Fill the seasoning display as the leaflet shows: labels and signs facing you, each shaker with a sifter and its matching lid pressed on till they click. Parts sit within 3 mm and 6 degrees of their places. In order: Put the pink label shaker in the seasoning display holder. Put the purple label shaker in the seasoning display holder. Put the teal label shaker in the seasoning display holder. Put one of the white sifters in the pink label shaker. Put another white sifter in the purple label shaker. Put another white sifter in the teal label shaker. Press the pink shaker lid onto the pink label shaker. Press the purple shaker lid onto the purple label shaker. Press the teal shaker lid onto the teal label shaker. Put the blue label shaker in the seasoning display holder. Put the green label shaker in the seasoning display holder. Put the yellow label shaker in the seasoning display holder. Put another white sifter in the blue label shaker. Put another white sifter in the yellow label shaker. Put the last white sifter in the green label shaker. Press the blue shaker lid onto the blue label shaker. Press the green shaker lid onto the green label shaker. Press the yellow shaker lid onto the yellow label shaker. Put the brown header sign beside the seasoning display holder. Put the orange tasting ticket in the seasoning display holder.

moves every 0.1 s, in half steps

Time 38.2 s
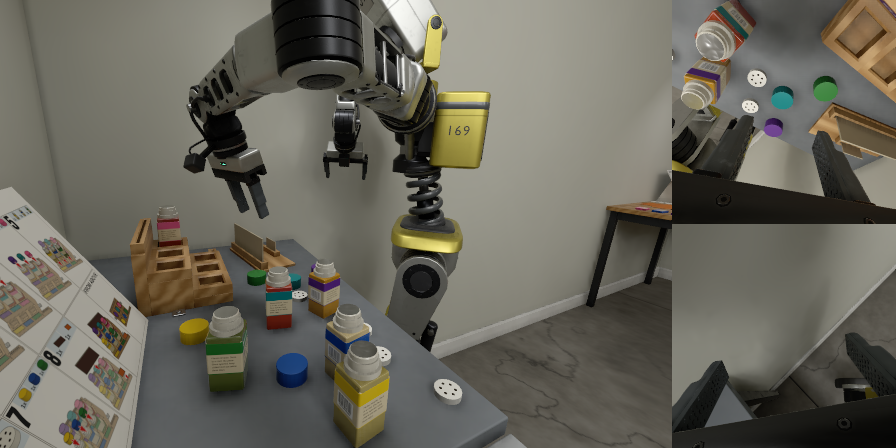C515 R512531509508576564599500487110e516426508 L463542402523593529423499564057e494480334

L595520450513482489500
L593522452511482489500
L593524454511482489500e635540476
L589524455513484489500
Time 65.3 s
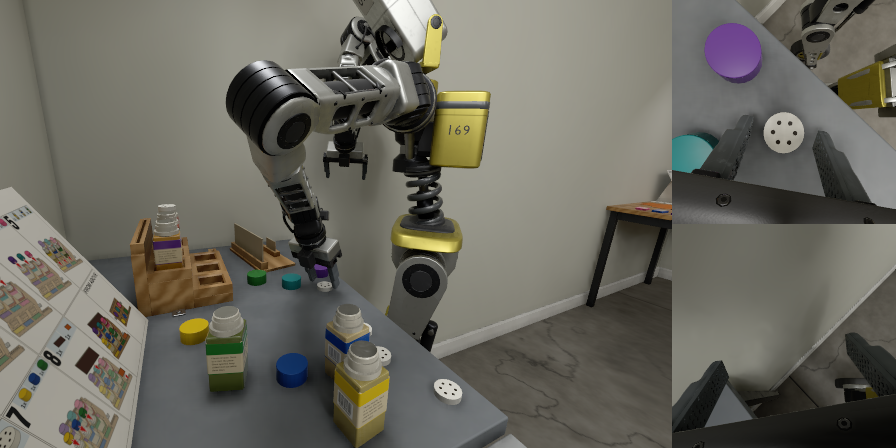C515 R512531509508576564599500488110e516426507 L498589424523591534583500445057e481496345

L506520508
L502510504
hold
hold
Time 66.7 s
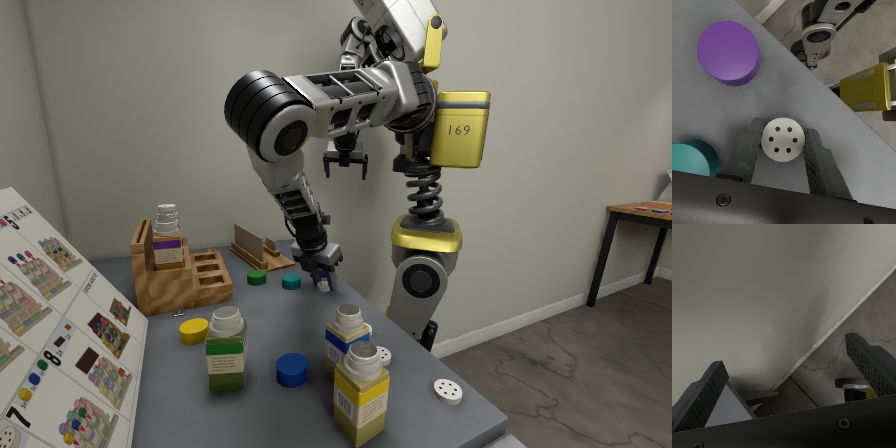C515 R512531509508576564599500487110e516426507 L499591424523591534583500445037e480498347

L496464500
L490430497
L467420490
L443428483
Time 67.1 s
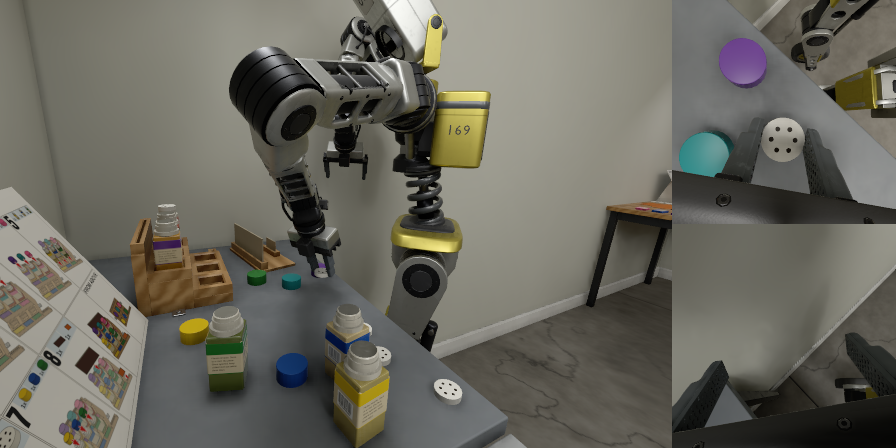C515 R512531509508576564599500487110e516426507 L495579423522591534584500445037e483492342

L423440479
L412450475
L408456473
L408456473
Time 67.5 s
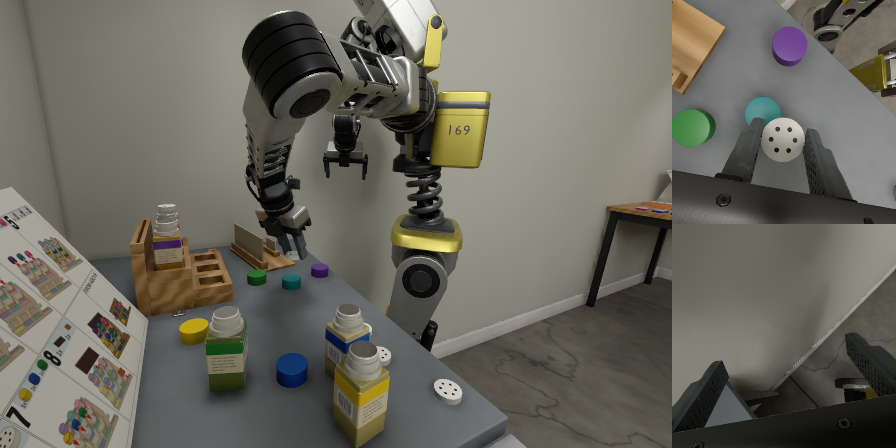C515 R512531509508576564599500487110e516426507 L480569419523591534583500445037e488486338

L408456473
L408456475
L410456475
L410456473e481484511
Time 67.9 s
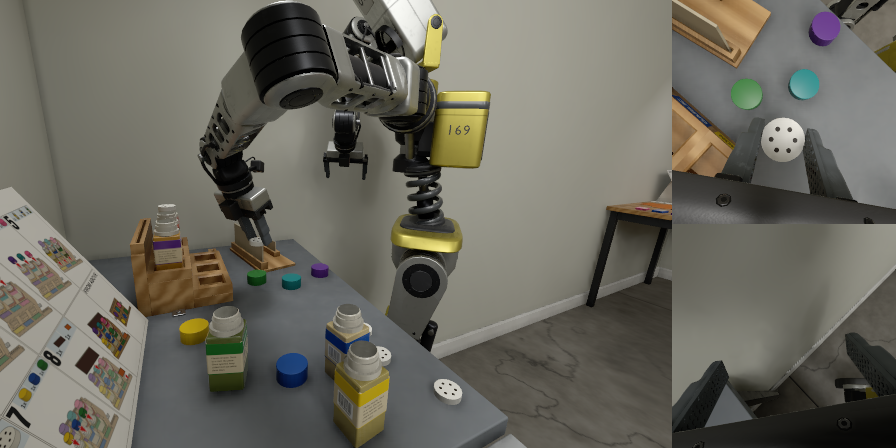C515 R512531509508576564599500488110e516426507 L458558413523591534583500445037e486484339

L408456473e475482518
L408456475
L410458475
L410456473
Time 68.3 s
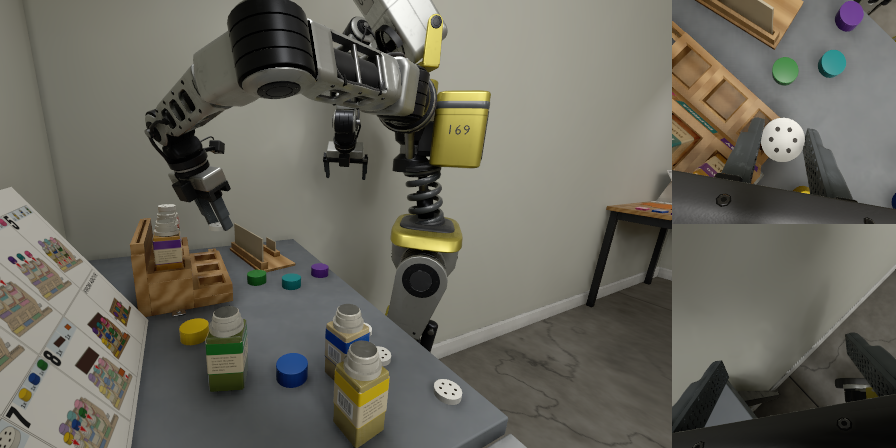C515 R512531509508576564599500488110e516426507 L439549407523591535583500445037e481481344

L408456473
L412460475
L429478480
L447496485
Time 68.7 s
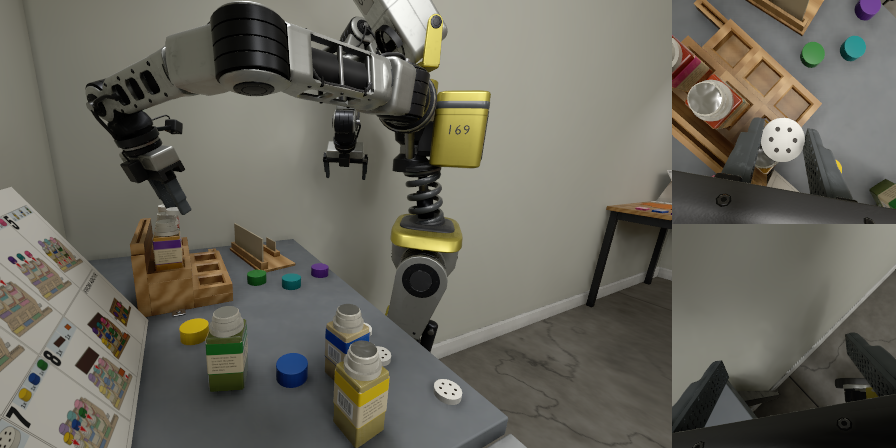C515 R512531509508576564599500488110e516426507 L421541402523591535583500445037e473480352

L471504492
L490502497
hold
L500500500500500502500
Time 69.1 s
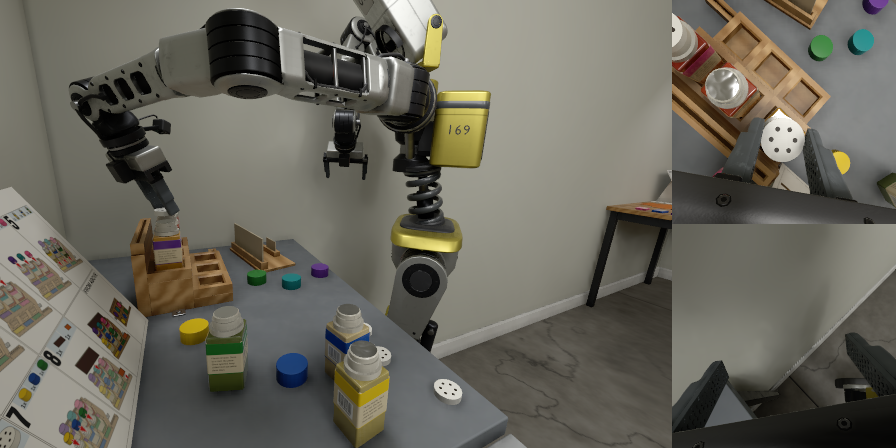C515 R512531509508576564599500488110e516426507 L418541401523591534583500445037e471480354

hold
hold
L500508500e496494504
L500516498498500498500
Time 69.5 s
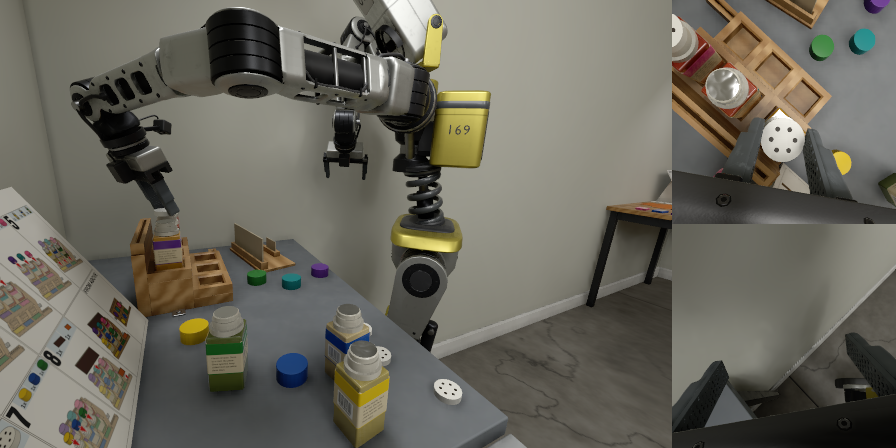C515 R512531509508576564599500487110e516426507 L418542401522591534583500445037e471480354

L500522498
L500526498
L500518498
L500506500
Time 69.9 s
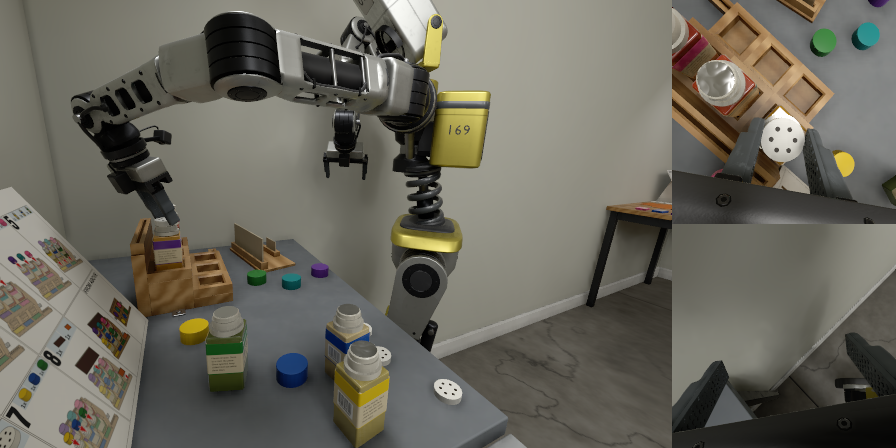C515 R512531509508576564599500488110e516426507 L417546401523591534583499445037e470481355

hold
hold
L500512500
L500522502
L502526500500500500500
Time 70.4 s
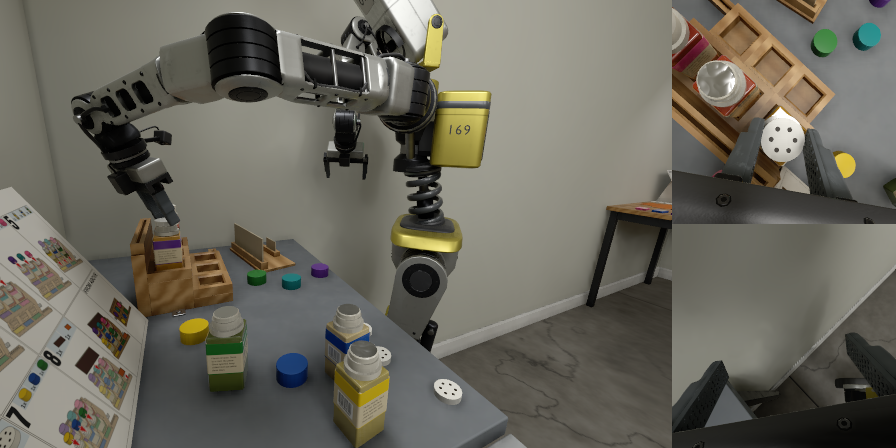C515 R513531509508576564599500488110e516426507 L417547401523591534583500445037e470481355

L502528500
L502522500
L500516500
L500500500
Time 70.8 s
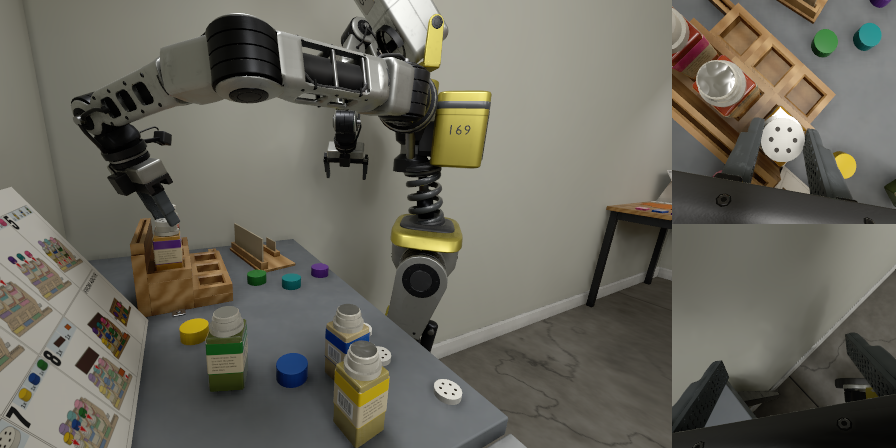C515 R512531509508576564599500488110e515426507 L417547401523591534583500445037e470482355

L500488500
L500484500
hold
hold
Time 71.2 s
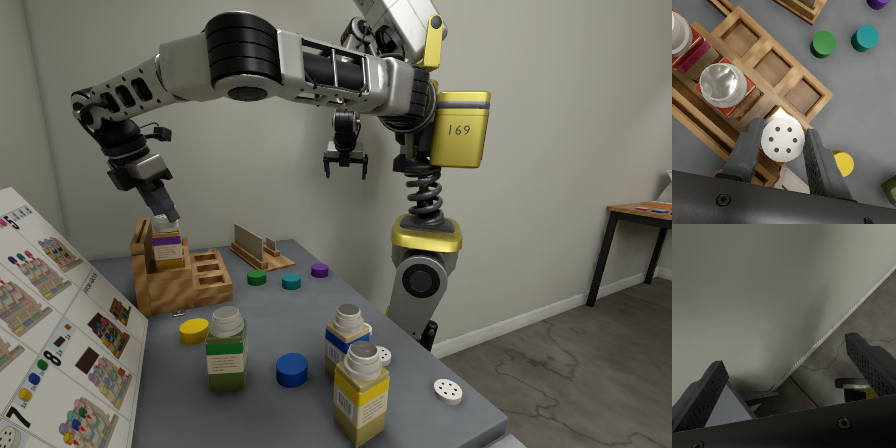C515 R512531509508576564599500487110e516426507 L418545401523591534583500445037e470481355

hold
L500508498
L500516498500500500513
hold
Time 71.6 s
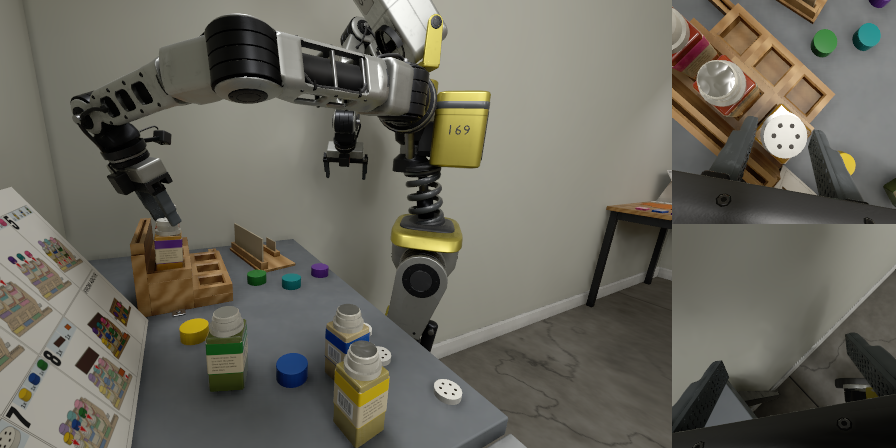C515 R512531509508576564599500487110e516426507 L417547401523591534583500445050e470482355

L500504500
hold
hold
hold
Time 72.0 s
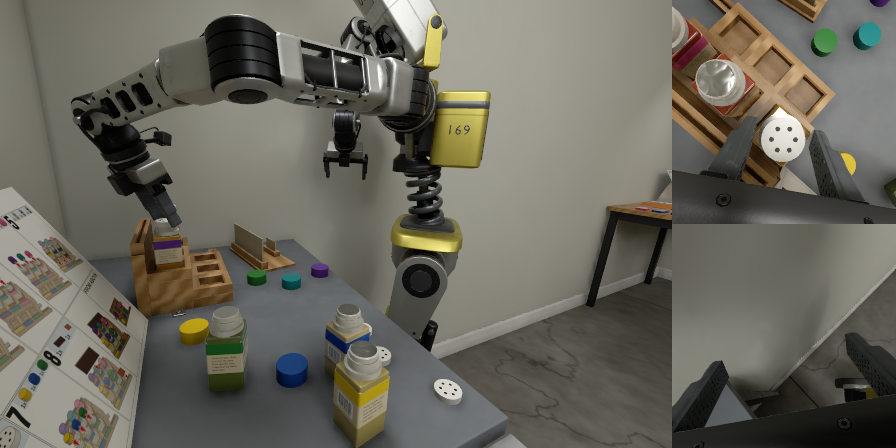C515 R512531509508576564599500487110e516426507 L417547401523591534583500445050e470482355

L495472482
L496450460498498502507
L514472435494492504500
L537512420490488505500
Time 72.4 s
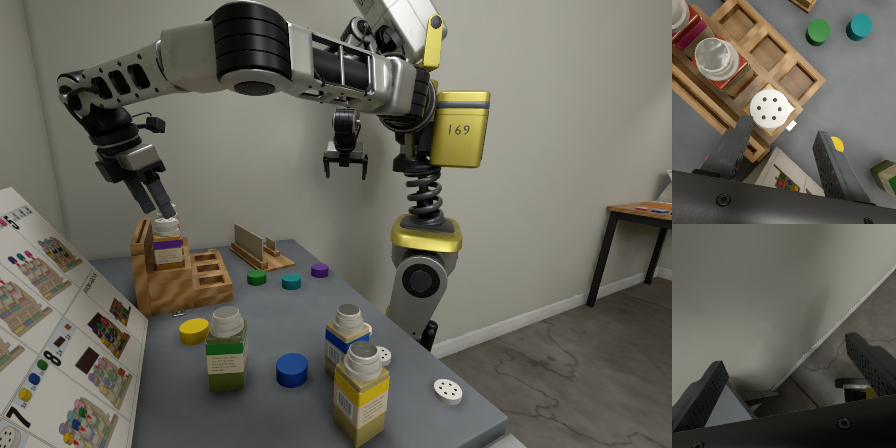C515 R512531509508576564599500487110e516426507 L418541393520592533585500447057e474480350

L549534411490486505500e564504438
L551538413490486505500e569502442
L551538413490484505500
L551538413488484505500
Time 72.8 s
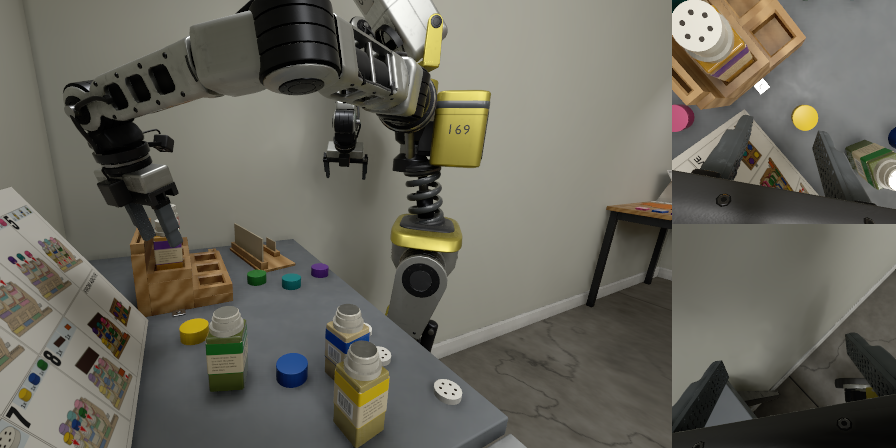C515 R512531509508576564599500487110e515426507 L430549372513595527591500458057e488481338

L551540411488486505500
L551540413488486505500
L551538413488486505500
L551538413488486503500
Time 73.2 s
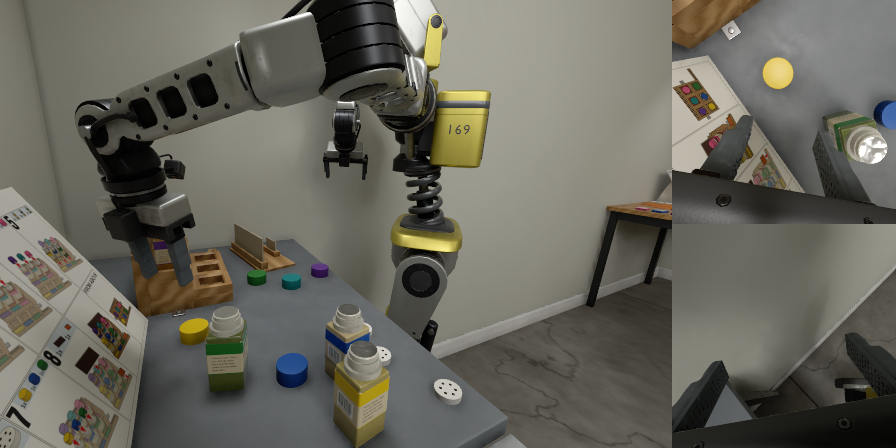C515 R512531509508576564599500487110e515426507 L441558353507598520595500468057e503483330

L549538413488486503500
L551538411488486503500e559508486
L553538411488486503500
L551536413488484503500
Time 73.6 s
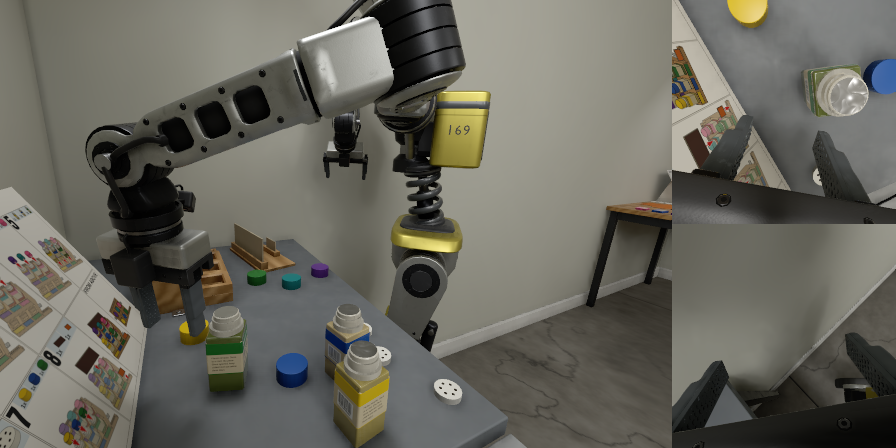C515 R512531509508576564599500488110e516426507 L452566334503599512598500478057e516484326

L551538413488484503500
L551538413488486503500
L547534417488488503500
L542528429490488501500
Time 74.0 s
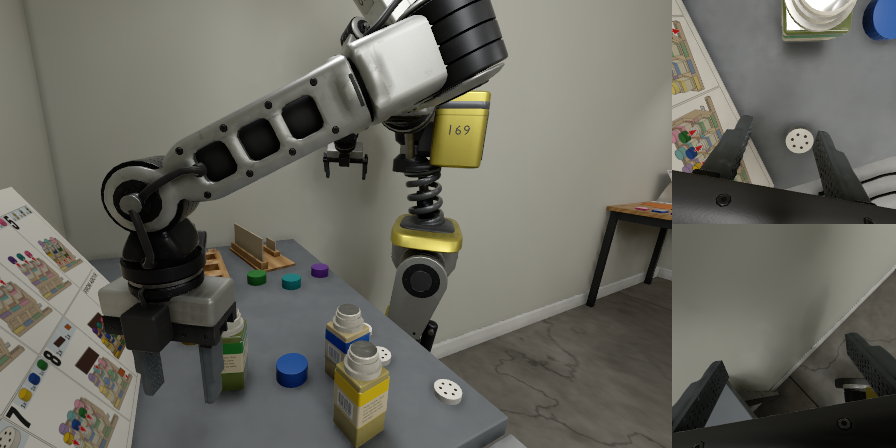C515 R512531509508576564599500487110e516426507 L462573317500600504599500488057e524484325

L531522448492490500500e514506499
L522516463494494500500
L516512471496496500500
L516512473496496500500
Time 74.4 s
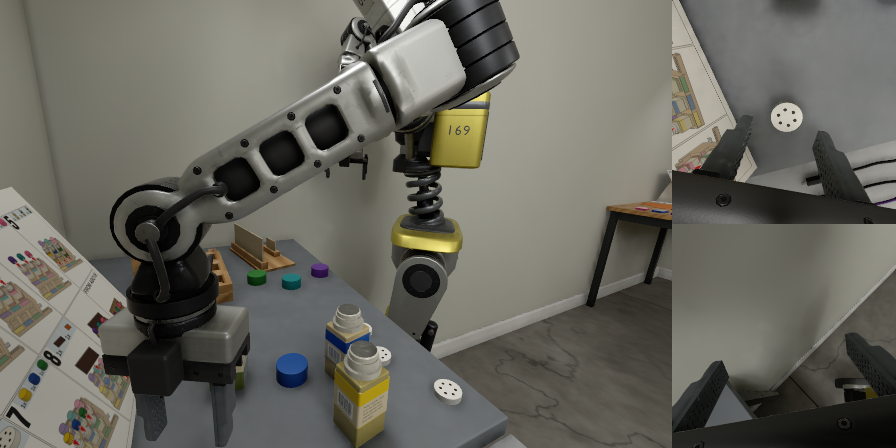C515 R512531509508576564599500488110e516426507 L466576309500600501600500492057e526484325

L509508483
L504502494
hold
hold
L498526500
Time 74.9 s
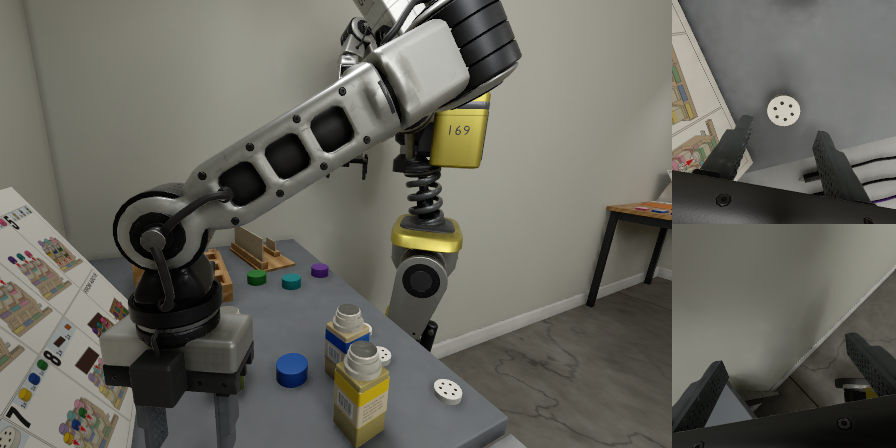C515 R512531509508576564599500487110e516426507 L468577307500600500600500493057e526484325

L498552502502498500500
L496558502
L498550502
L500536500e462496506
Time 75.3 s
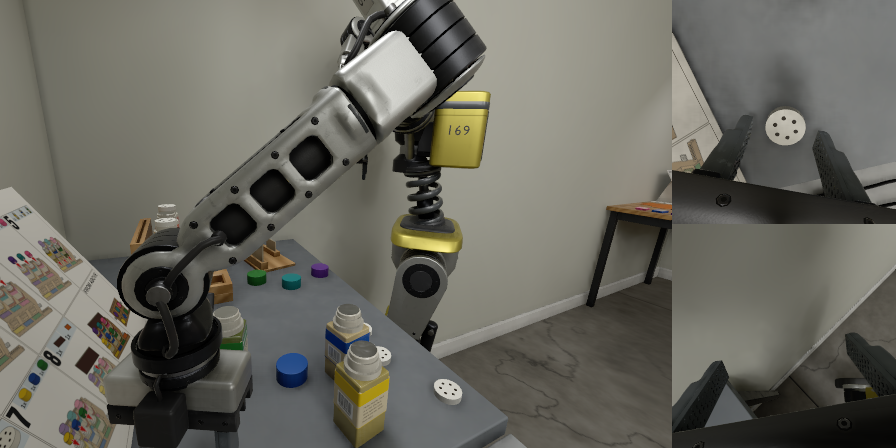C515 R512531509508576564599500488110e516426507 L467588308500600501600500494057e518486326

L500524500e470494506
L500512500e488496505
L500504500e496502500
Le500498500
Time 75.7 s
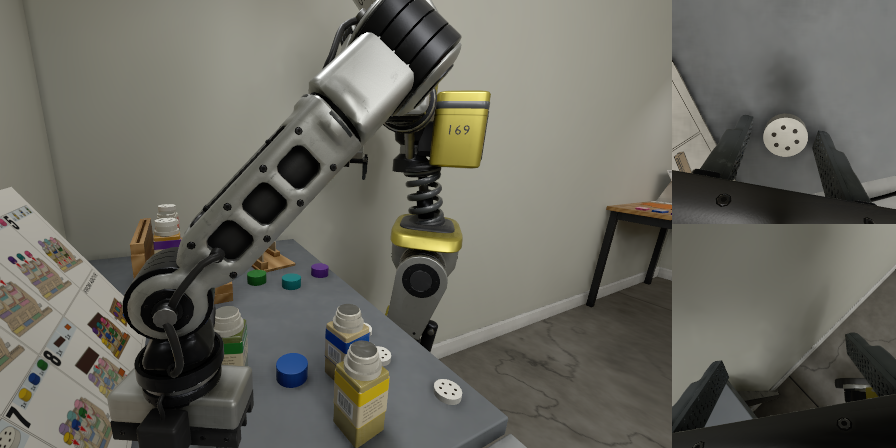C515 R512531509508576564599500488110e516426507 L467592307500600500600500494057e514485327

L500500500498500500460
L500500502500500500460
L500500500500500500460
L500500498500500500490
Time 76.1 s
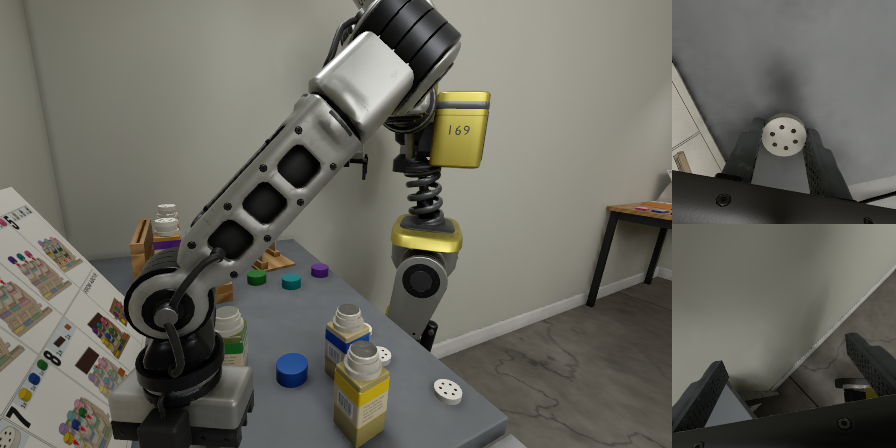C515 R512531509508576564599500488110e516426507 L467592307500600500600500494037e514485327

L500500500500500500490
L500500500500500500490
hold
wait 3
L495468512
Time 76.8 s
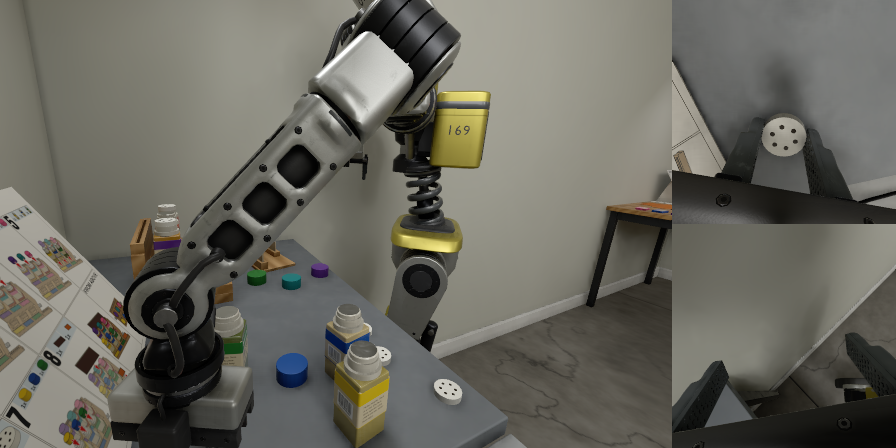C515 R512531509508576564599500487110e516426507 L467591308500600500600500494037e514485327

L487436525e545482489
L477424545
L466432566
L457436577
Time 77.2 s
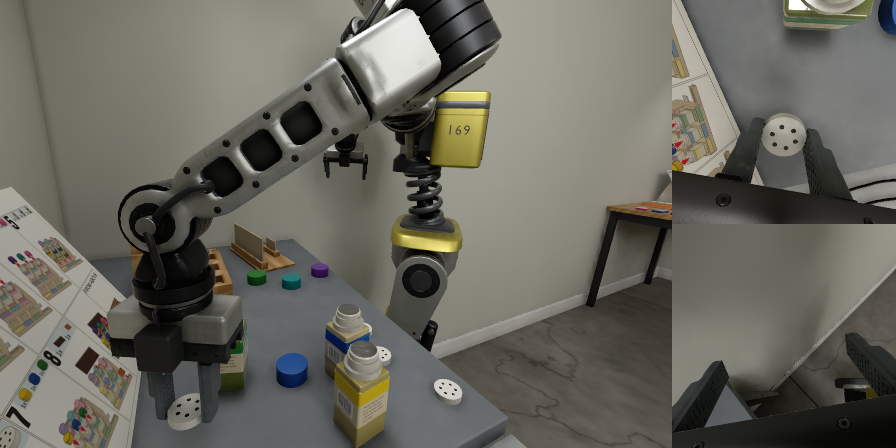C515 R512531509508576564599500487110e516426507 L461576319500600500600500494037e521482325

L457436577
L459436579
L459436579
L459438579
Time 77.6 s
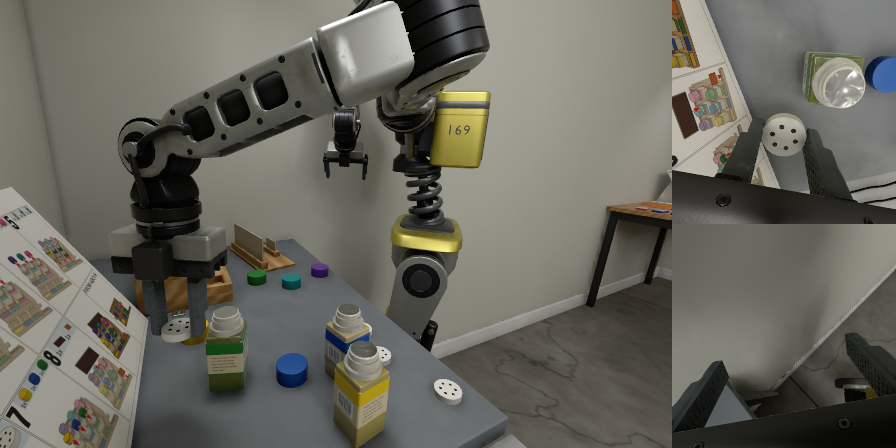C515 R512531509508576564599500487110e516426507 L452562335500600500600500494037e520481326

L457440581
L455442583
L455446583
L455452585
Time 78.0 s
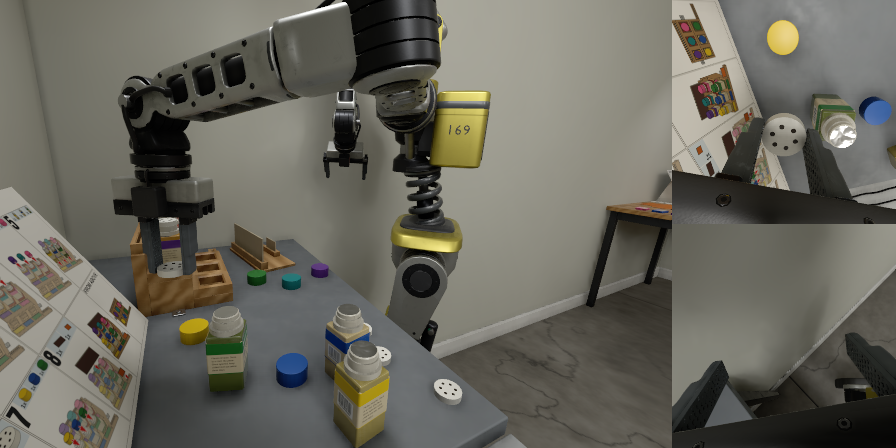C515 R512531509508576564599500488110e516426507 L444551350500600500600500494037e511482327

L453456587
L451460589
L451466591
L450474593500502502500
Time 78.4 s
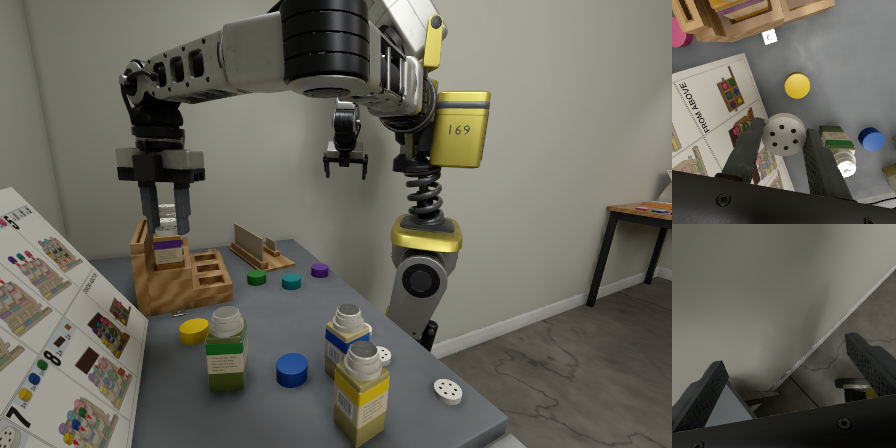C515 R512531509508576564599500488110e516426507 L434543369500600500600500494037e496482333

L450480593e423496545
L450486593e423494553
L450492595e423496559
L448496595e428498568
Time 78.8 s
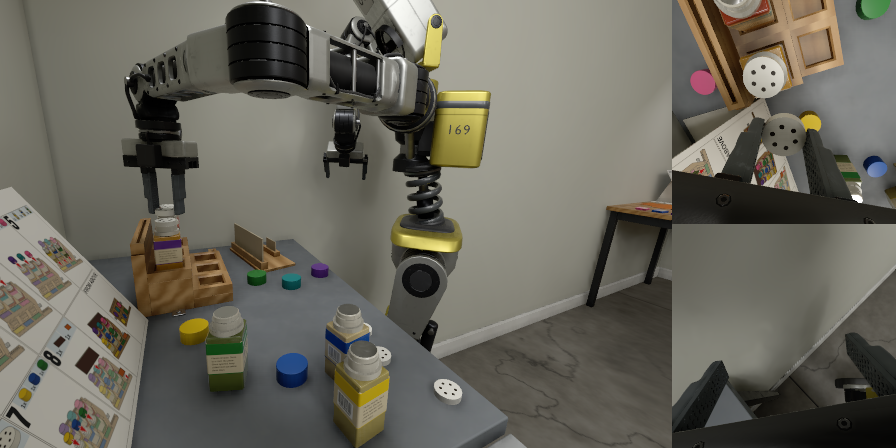C515 R512531509508576564599500488110e515426507 L422540392500600500600500493037e480482344

L448498595e432500574
L450500597e437500578
L452502593e443500582
L459510577e456502573
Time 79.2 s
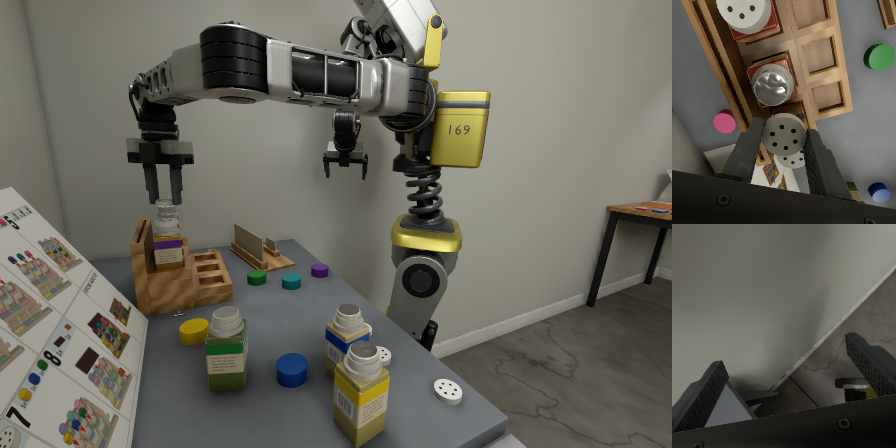C515 R512531509508576564599500488110e516426507 L411540412500600500600500493037e466482361

L469520554
L486516527
L494506508
hold
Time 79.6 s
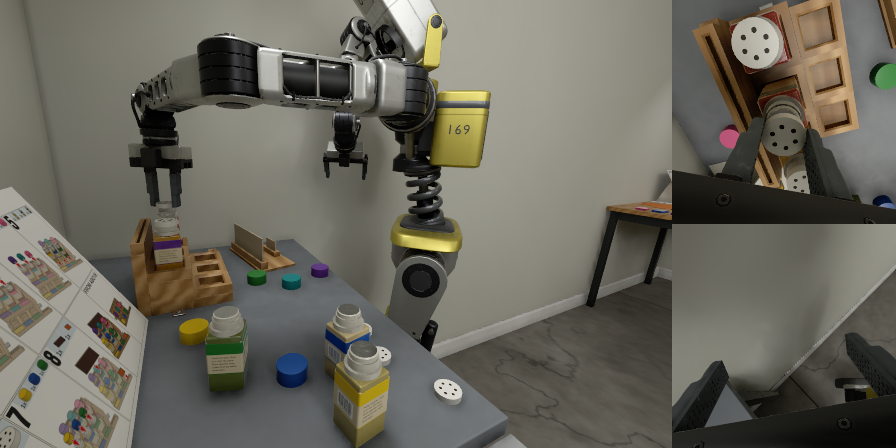C515 R512531509508576564599500488110e515426507 L408542417499600500600501494037e462483369

hold
L500508500500500498500
L498516500
L498524502
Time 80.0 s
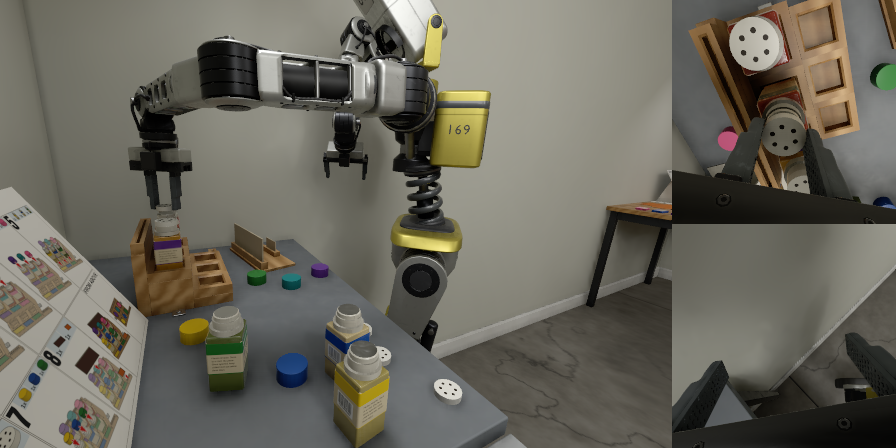C515 R512531509508576564599500488110e515426507 L408544417500600500600500494037e462483369

L500524500
L500516500
hold
L500502500
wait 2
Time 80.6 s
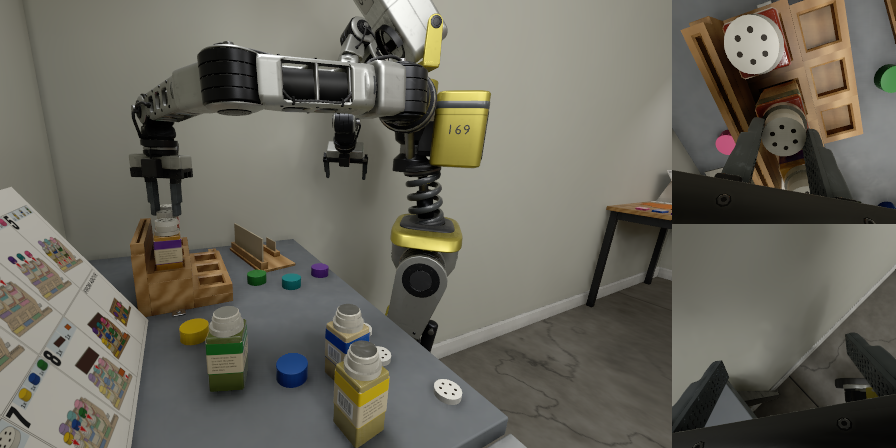C515 R512531509508576564599500487110e515426507 L408547417500600500600500494037e462485370

L500510500
L500522500
L500526498
L500528498
